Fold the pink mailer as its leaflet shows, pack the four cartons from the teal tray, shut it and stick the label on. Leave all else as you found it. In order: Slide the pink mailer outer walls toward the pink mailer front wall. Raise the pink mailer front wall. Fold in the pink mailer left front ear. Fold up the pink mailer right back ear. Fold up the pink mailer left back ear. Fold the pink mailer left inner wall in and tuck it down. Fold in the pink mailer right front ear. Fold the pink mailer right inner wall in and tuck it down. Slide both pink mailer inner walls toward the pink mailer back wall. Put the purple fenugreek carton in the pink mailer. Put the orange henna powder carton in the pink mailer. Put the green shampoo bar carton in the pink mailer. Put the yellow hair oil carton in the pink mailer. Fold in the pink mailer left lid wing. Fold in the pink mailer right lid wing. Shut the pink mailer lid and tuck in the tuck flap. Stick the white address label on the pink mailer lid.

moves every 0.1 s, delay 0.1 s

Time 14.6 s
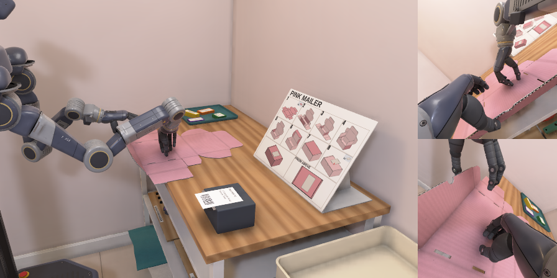C522 R456636556501600499466501594020t515529624i521563625m504565625r488565622l472567609e409613496 L425620569546587515417549474077t515501624i521410626m504410626r487409621l473408608e329639579

Ri500504501 L532499514498500505500t501489501
L529506513498499504500t501489500
L524510511498499503500t501488500
R498512498i501504501 L519512508499500503500t501488500
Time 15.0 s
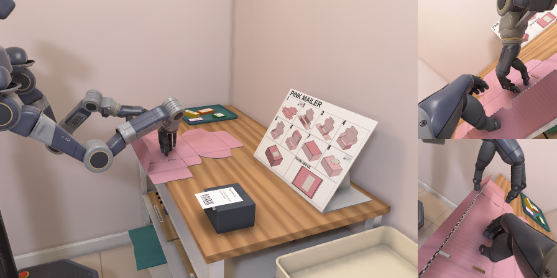C522 R457636556501600499466501594020t515529624i521564625m504565625r488565622l472567609e409613496 L438621574540591513413542472074t515499624i521410626m504410626r487409621l473408608e341635585

L511509505
Lt500492500
hold
hold
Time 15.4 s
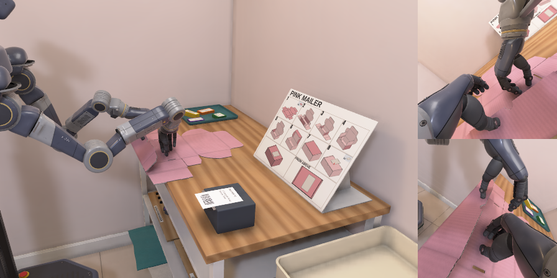C522 R457636556501600500466501594020t515529624i521564625m504565625r488565622l472567609e409613496 L441623575537592512412539472072t516497624i521410626m504410626r487409621l473408608e343635586

Rt499499500 L494495498500500497500t499491501
L485489493501500496500
L477489490502500495500
Ri501504502 L473491488502500495500t500497500
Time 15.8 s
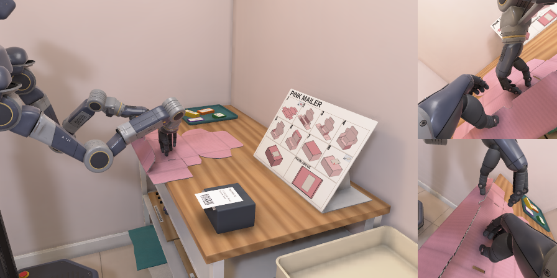C522 R457636556501600500466501594020t516529624i521564625m504565625r488565622l472567609e409613496 L436619573541590513414543473066t515491625i521410626m504410626r487409621l473408608e339636584

Ri501505502 L470497487502500495500t500499500
Rt498500501 L469502486501500496500t500502500
Rt498500501 L468498488500499498500t500504500
L467492490499497501500t500506500
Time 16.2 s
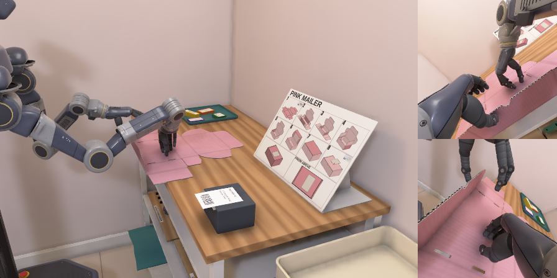C522 R457636556501600500466500594020t516529625i521564625m504565625r488565622l472567609e409613496 L422618567546587515417549473066t515491625i521410626m504410626r487409621l473408608e325640576

L462496496499497503500t500505500
L457504503499497504500t500504500
L458514511499497504500
Rt497498500i501506501 L463523517499498504500e426484459
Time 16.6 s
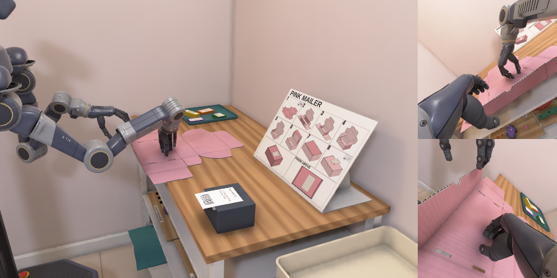C522 R457636556501600500467501594020t516530625i521564626m504565625r488565622l472567609e409613496 L404619569542590515416544468072t515496625i521410626m504410626r487409621l473408608e307640566

L468527524499498504500e431475461
L474527531499497503500e447473467
L484523535499497503500
L494517536499497503500
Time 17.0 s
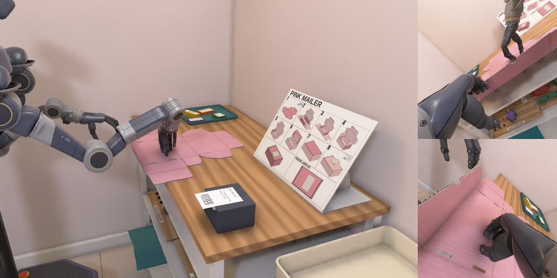C522 R457636556501600500467501594020t515530624i521565625m504565625r488565622l472567609e409613496 L393630579537592515415540465072t515497625i521410626m504410626r487409621l473408608e286631554

L506507531
Rt498497500 L516499522500499501500
L523494514
L526494508
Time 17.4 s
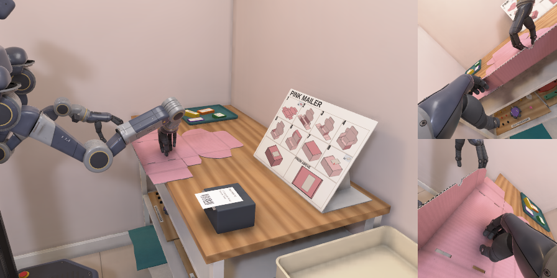C522 R456636556501600500466501594021t515529624i521565625m504565625r488565622l472567609e409613496 L398631592534593515415538463072t515497625i521410626m504411626r487409621l473408608e296636557

L527494500m500498500
Ri500506502 L527494493
L525495487i500497500
L521497481
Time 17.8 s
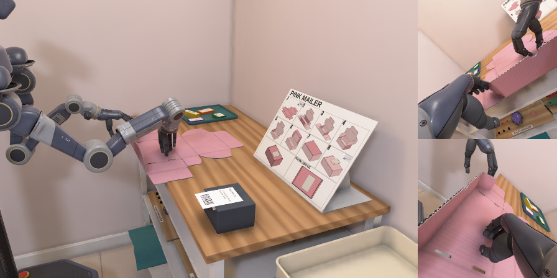C522 R456636556501600500466501594021t515528624i521564625m504565625r488565622l472567609e409613496 L410629590534593515415537463072t515497625i520411626m504409626r487409621l473408608e310640566

L516499476i501497499
L511500475
Ri500507502 L505500483i502498499
Rt499499501 L501500493i501499500
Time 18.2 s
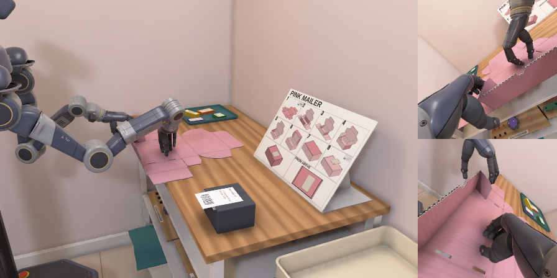C522 R456636556501600500466500594021t515528624i521564625m504565625r488565622l472567609e409613496 L415629581534593516415538463073t515497625i521408625m504409626r487409621l473408608e314640569

Ri500508502
hold
Li500501501
Li500502501
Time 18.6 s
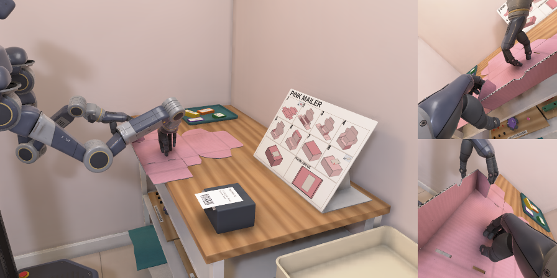C522 R456636556501600500466500594020t514529625i521564626m504565625r488565622l472567609e409613496 L415629580535593515415538463074t515497625i521407625m504409626r487409621l473408608e314640569

Ri501508501 L501501501i500502500
L501502501i500502500
Li500502500
Li500501500
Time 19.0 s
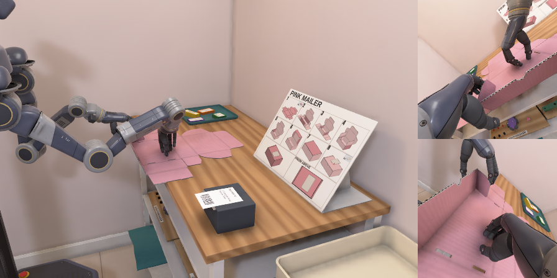C522 R456636556501600499466501594020t515530624i521565625m504565625r488565622l472567609e409613496 L415629581534593515415538463073t515497625i521409625m504409626r487409621l473408608e314640569

Rt499497501
hold
L501500498t500495500m500507500r500508500l500507501
Rt500496501i500506502 L501500493t500490500m500512500r500513500l500512501
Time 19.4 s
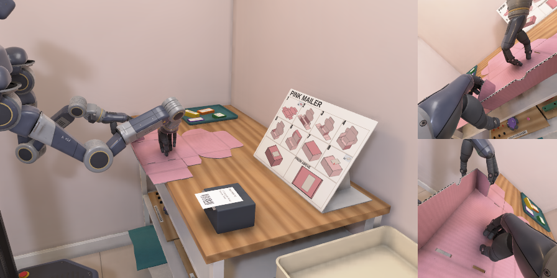C522 R457636556501600499466501594020t515530625i521565625m504565625r488565622l472567609e409613496 L415629580534593515415538463071t515496625i521410625m504410626r487410621l473409609e314640569

Rt500496500 L501500488i500499500m500512500r500513500l500512501
L501500487t500491500m500512500r500512500
Rt500496500 L501499487t500491500m500513500r500512500l499508499
L501499488t500491500m500513500r500512500l500509499
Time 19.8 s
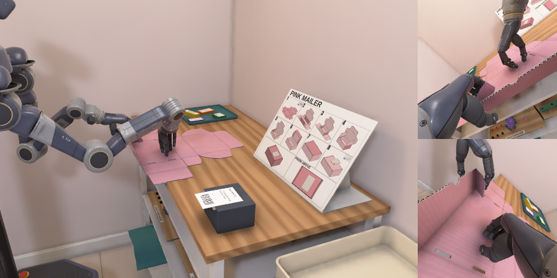C522 R456636556501600500466500594021t515528624i521564625m504565625r488565622l472567609e409613496 L416629575534593515415538463052t515485625i521409625m504425626r487427621l473423610e316640570

L501500490t500491499m500499499r500512500l500510500
Lt500489499m500495499r500505500l500510500
L500500498t500489500r500505500l500505500
Rt500498501i501508502 Lt500496500i500501500m500501500r500496501l500498500
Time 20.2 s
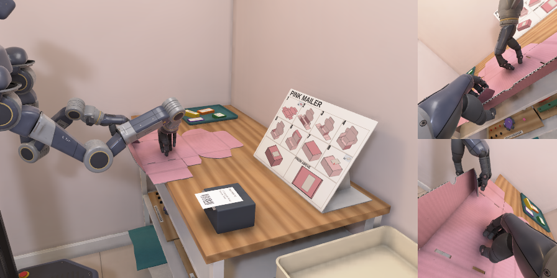C522 R456636556501600500466500594021t515528624i521564625m504565625r488565622l472567609e409613496 L416629573534593515415538463042t515474624i521409625m504426625r487437621l472434609e317641571

Lt501494498i500507500m500507499r500489500l500488500
Ri501509502 Lt502481492i500517500m500512498r500490500l500490500
Lt504467484i499524498m501515496
Lt503474488i499516498m501511497l500499500
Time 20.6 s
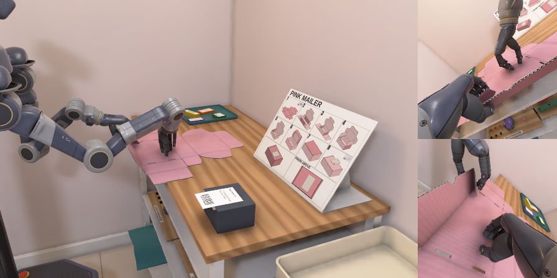C522 R456636556501600500466500594021t515529624i521564626m504565625r488565622l472567609e409613496 L416629572534593515415538463013t516457619i521425625m504434624r487427622l472424609e317641571

Lt501490497m500510498r500504499l500503500
Ri500509501 Lt500499502m500513497l500506500
Rt500497501 Lt500494499i500504499m500514496
Lt501488495i500505499r501503500
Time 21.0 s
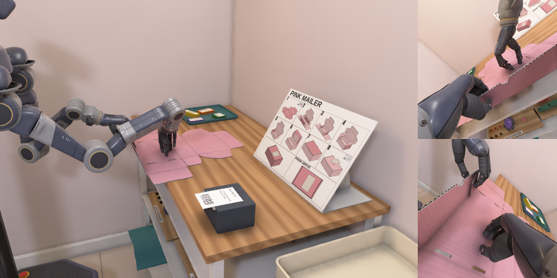C522 R456636556501600500466501594020t515530624i521565625m504565625r488565622l472567609e409613496 L416629572535593515415538463006t516455620i520432623m504437625r487431621l472429609e317640571

Lt502482491i500506499m501512495r501503500
Ri500507502 Lt503478488i500508498m501514494r500504499
Lt503477487i500509498m501515493r500504499
Lt503475486i500512496m501519492r500504499l500502500
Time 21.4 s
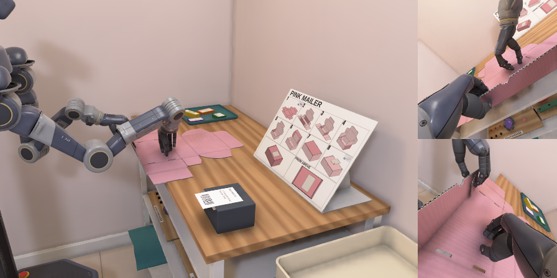C522 R456636556501600499466501594020t515530624i521565625m504565625r488565622l472567609e409613496 L416629572535593515415538463004t516454620i520434623m504436625r488435620l472430609e317640571

Rt501496501 Lt503476487i500513496m501520492l500505500
Rt501496501 Lr500503500
Li500513496m499521491
Rt501495501 Lt502477488i500512497
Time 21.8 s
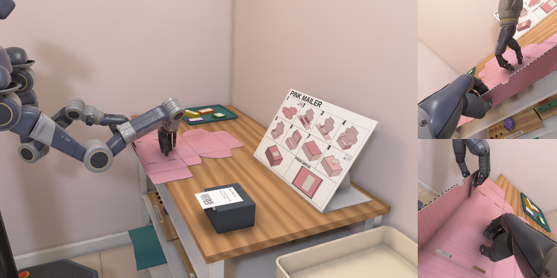C522 R456636556501600499466501594020t515529624i521565625m504565625r488565622l472567609e409613496 L416629573535592516415538463003t517454620i520434623m505437626r488437620l472435609e317640571

Lt501479490i500510497m500520491
Ri500507502 Lt502481492i500508498m502518492
Lt501485493i500506498m502515493
Lt500489495i500504499m500514494r500501500
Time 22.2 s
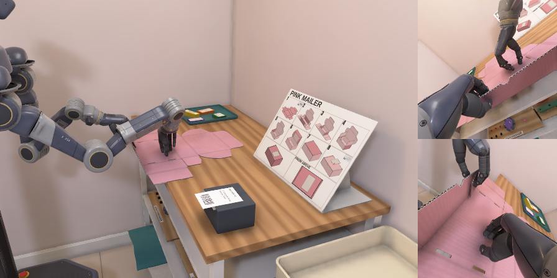C522 R456636556501600500466501594021t515529625i521564625m504565625r488565622l472567609e409613496 L416628572535592515415538463004t516454621i521434624m505437626r488437621l472435609e317640571

Rt502487500i500516501m500507500r500507500l500508500 Lt500493497i500502499m500508497
Rt502477499i500527499m500515500r500515500l500515500 Lt500499500i500501500m500501500r500501500
Rt502474499i500530499m500514500 Lt500501500i500499500m500499500r500498500l500498500
Rt501476499i500530499m500512500l501509500 Lt500502500i500498500m501497500r500497500l500497500
